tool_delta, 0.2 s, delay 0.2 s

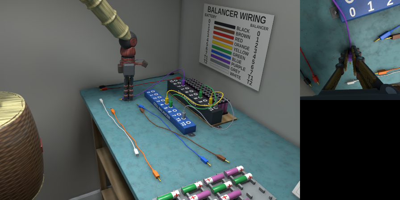R -111 556 1134, -4 100 -1, 21 0 -98, 11. Base. Camera 576, 0 45 89, 100 0 0

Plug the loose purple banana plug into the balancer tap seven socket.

R498499470500500500489 B500500500
